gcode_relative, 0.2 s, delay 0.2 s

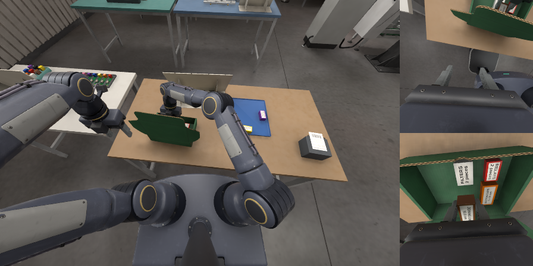R 486 169 96, -32 6 -94, -17 -98 0, 39. L 290 310 330, 0 0 -100, -1 -100 0, 65. Base. Head 0 60. Camera 39 2 776, 50 0 -87, 0 -100 0

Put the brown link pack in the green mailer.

T1 G91 G1 X-1.8 Y0.5 Z-23.9 A0.0 B0.0 C0.0 S27.7
